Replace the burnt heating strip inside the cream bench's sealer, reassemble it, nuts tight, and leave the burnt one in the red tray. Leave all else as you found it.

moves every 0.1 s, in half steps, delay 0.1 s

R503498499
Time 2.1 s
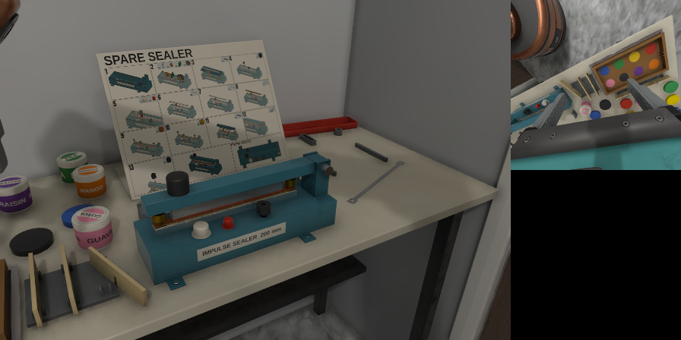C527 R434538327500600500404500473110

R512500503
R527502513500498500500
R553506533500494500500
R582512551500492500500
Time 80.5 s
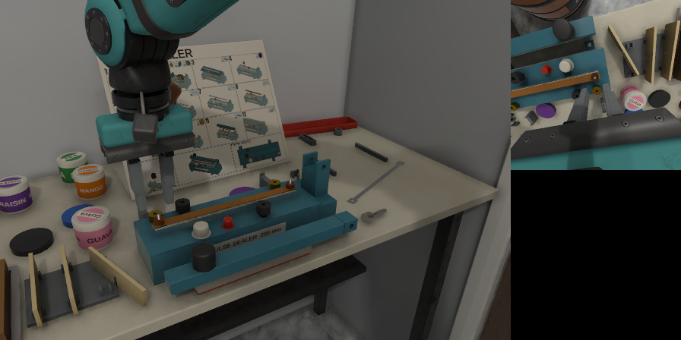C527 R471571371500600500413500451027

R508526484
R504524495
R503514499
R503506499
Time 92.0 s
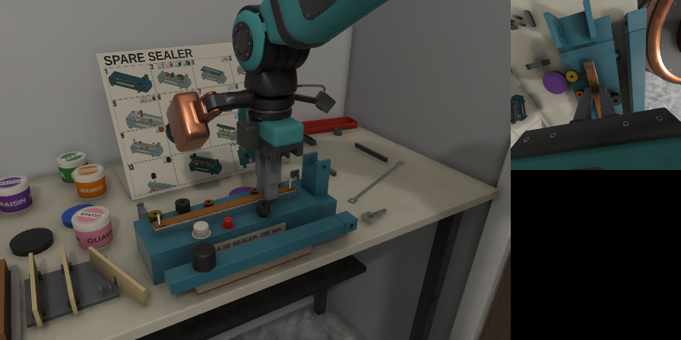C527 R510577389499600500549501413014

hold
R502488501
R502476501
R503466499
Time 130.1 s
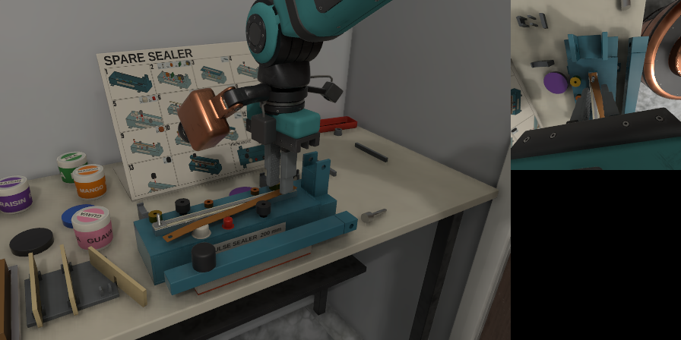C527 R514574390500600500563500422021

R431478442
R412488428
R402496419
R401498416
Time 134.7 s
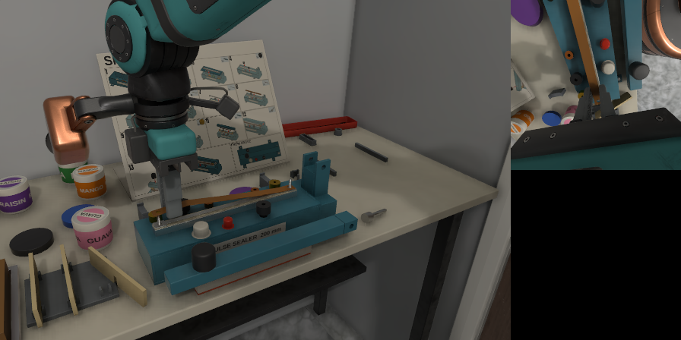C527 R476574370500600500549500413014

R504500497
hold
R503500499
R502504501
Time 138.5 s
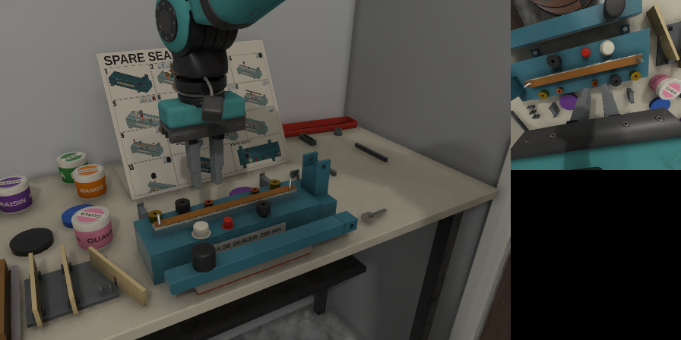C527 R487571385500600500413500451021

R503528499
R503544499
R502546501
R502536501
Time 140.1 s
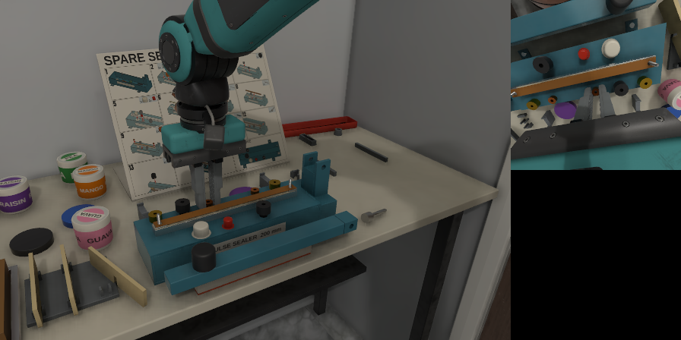C527 R487580385500600500413500451013

R501464498
R500454496
R484454479
R464462456
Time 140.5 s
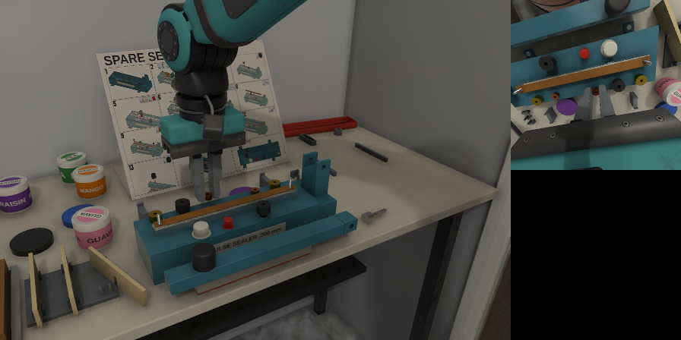C527 R487575385500600500413500451013

R443474430
R432484416
R437496423
R450506438
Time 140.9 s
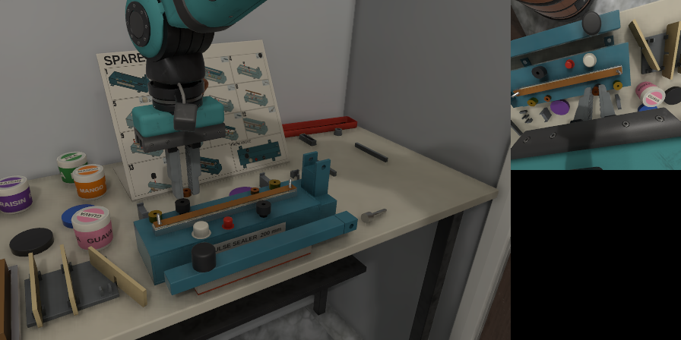C527 R479570376500600500413500451013

R471510464
R488508483
R498506495
R503504499
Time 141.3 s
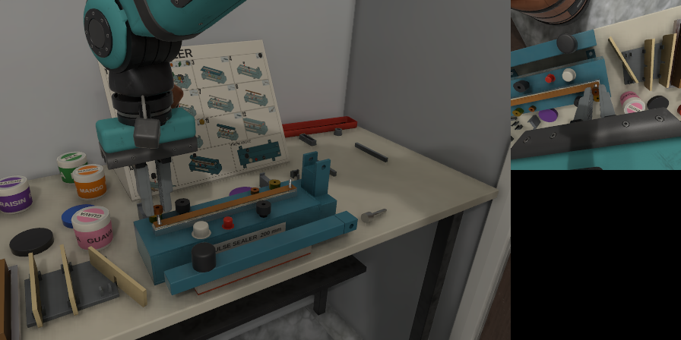C527 R472572368500600500413500451013

hold
R503500499
hold
hold
R501508498
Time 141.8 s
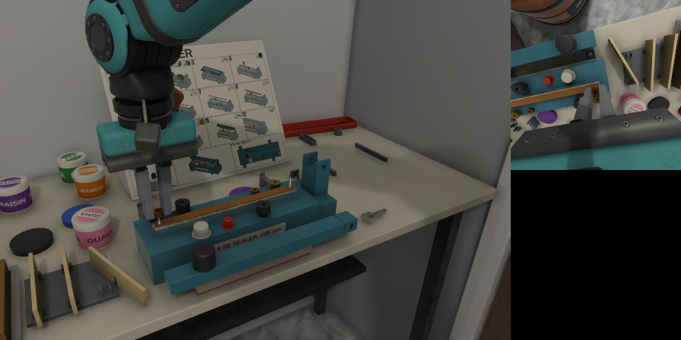C527 R472573368500600500413500451013

R501516498
R501518498
R501512498
hold
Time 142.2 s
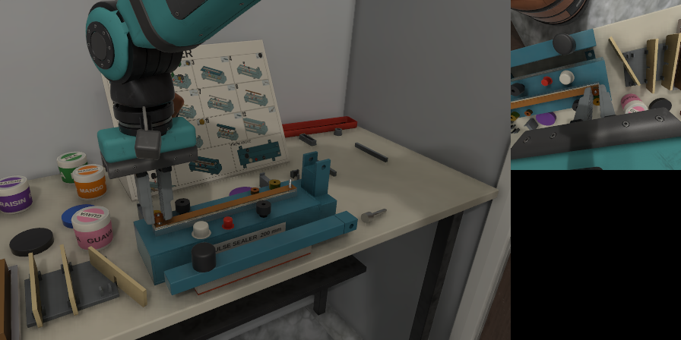C527 R472575368500600500413500451013

R503502499502500501510
R503500499500500500508
hold
hold
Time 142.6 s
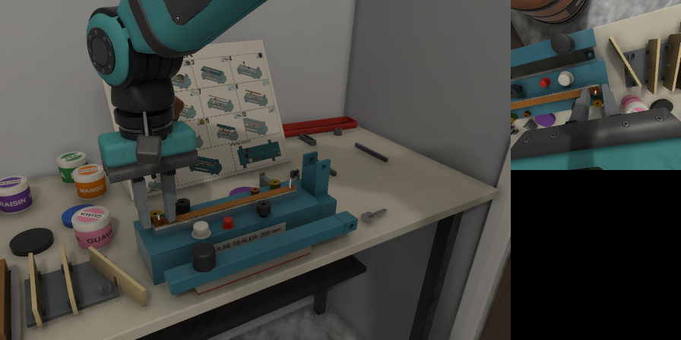C527 R472576367500600500413500451021

hold
hold
R501480498
R504462502
R523454516
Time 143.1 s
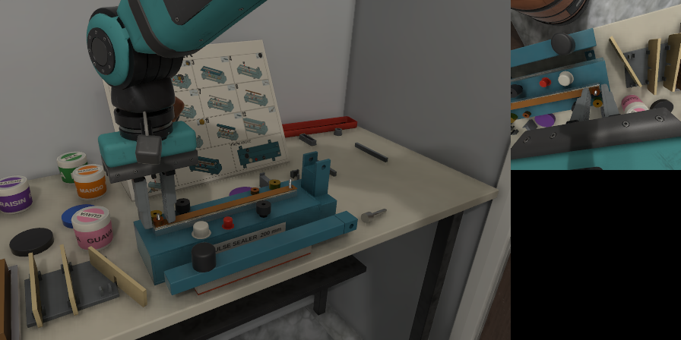C527 R472576368500600500413500451021

R545462535
R572480557
R588492572
R599500579
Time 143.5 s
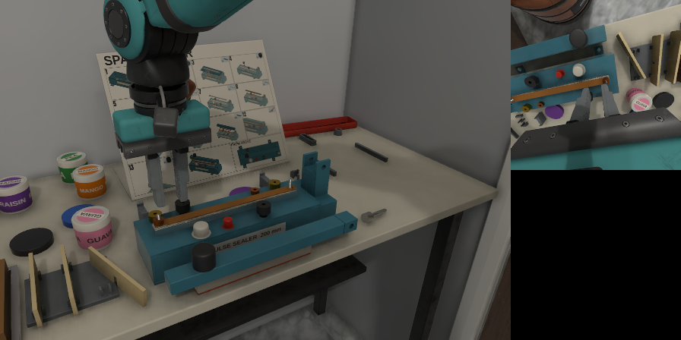C527 R478570372500600500413500451021

R603502581
R601504580
R595504575
R575502561
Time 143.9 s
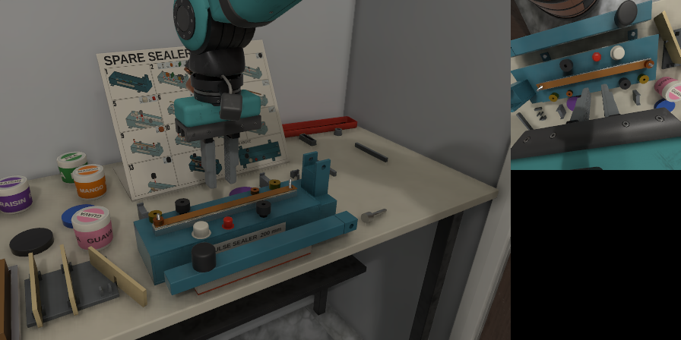C527 R494570386500600499413499451021

R555500542
R529498523
hold
R504498502
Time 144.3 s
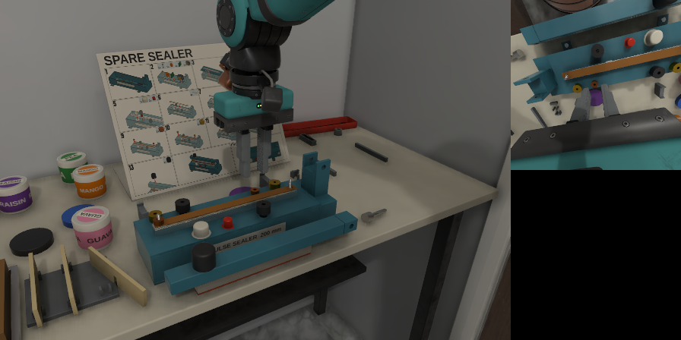C527 R505571395500600500413500451021

hold
hold
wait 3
R501512498
R499528497
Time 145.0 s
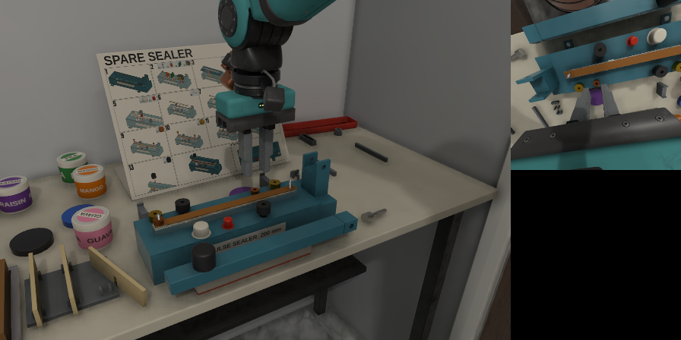C527 R505571395500600500413500451021

R499542497
R498546499
R501536498
R501522498
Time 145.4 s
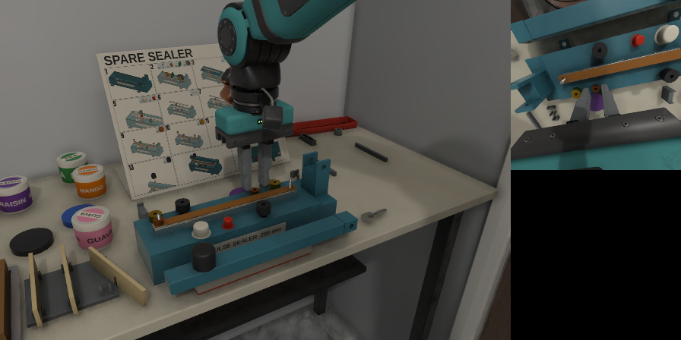C527 R505578395500600500413500451021

hold
hold
hold
R503498499502500501479
hold
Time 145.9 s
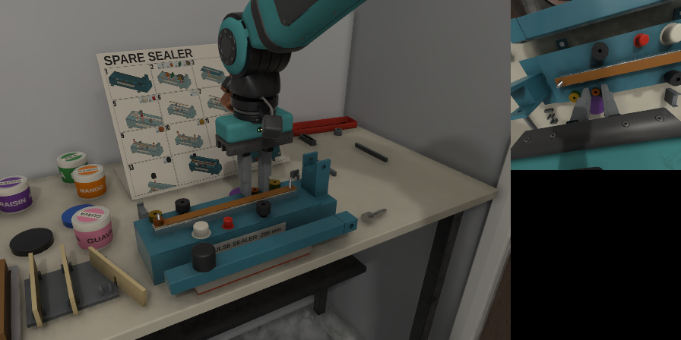C527 R505580395500600500413500451021

hold
hold
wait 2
R500490500
R501480498
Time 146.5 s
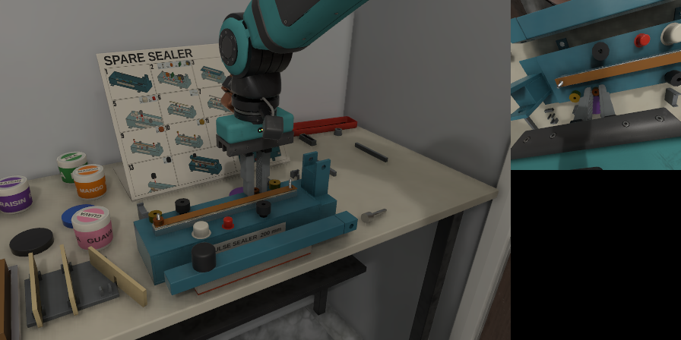C527 R505580395500600501413500451013

R501464498
R506454496
R531452495
R562460492
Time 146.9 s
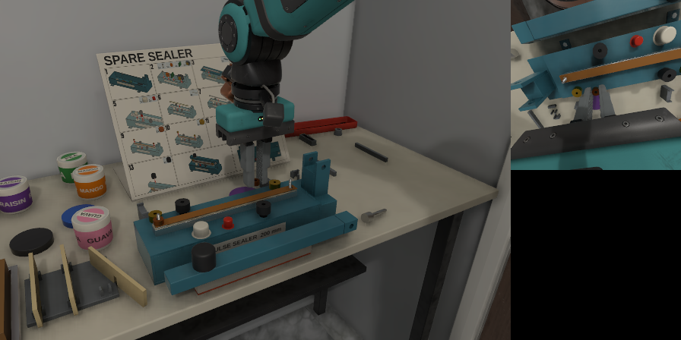C527 R505574395500600501413500451013

R580480490
R576494490
R550506493
R526508497
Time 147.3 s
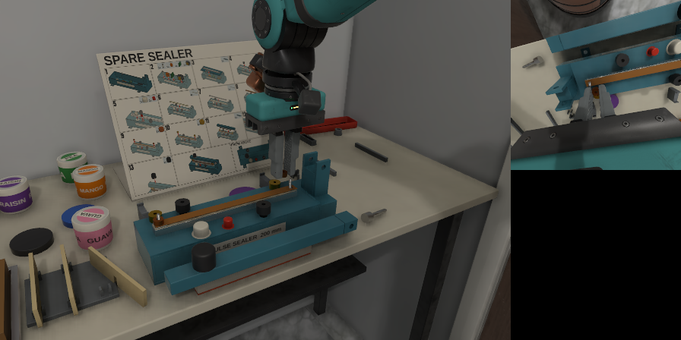C527 R517571394499600501413500451013

R507506499
R501506498
hold
hold
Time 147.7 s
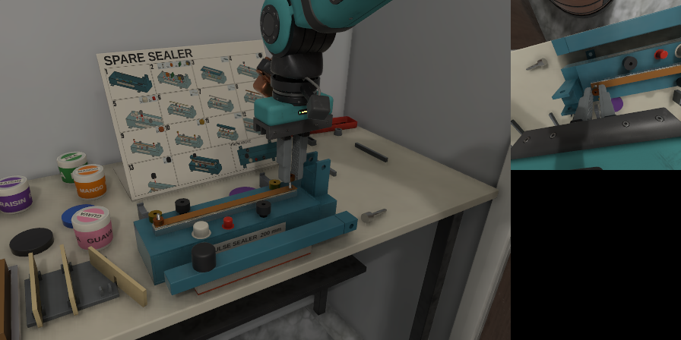C527 R519573394500600501413500451013

hold
R501508498
R501516498
R501518498
R501514498
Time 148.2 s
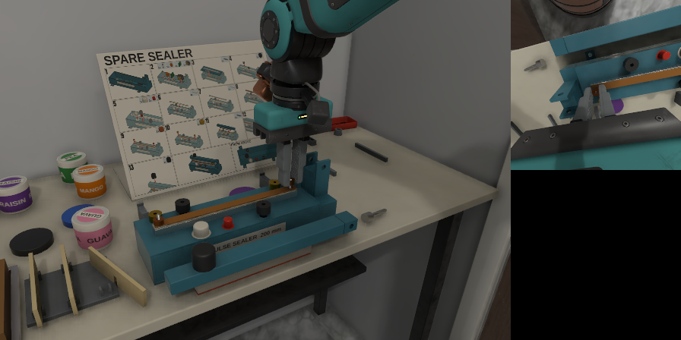C527 R519575394500600501413500451013

hold
R501502498500500500510
R501498498500500500508
hold
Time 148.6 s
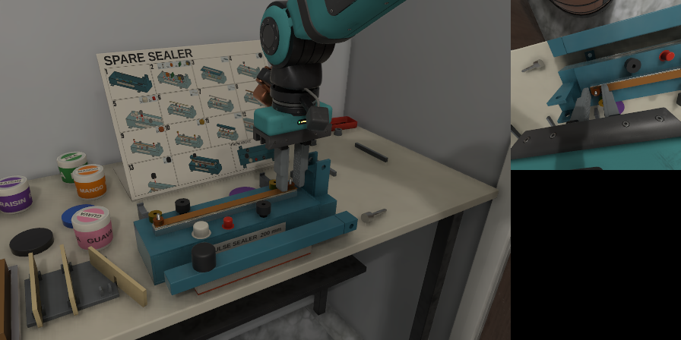C527 R519576394500600501413500451022

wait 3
R501480498
R499464502
R488458516
R474470530500500500507
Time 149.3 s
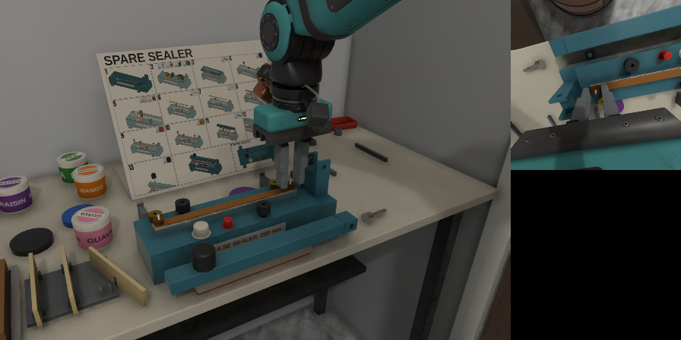C527 R519574394500600501413500451021

R469486536
R472498531
R485500517
hold
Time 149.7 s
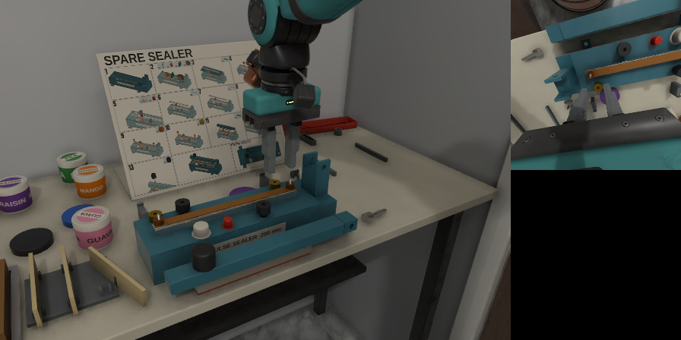C527 R515570399500600501413500451028

R500498500
hold
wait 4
R500512500
R499528502
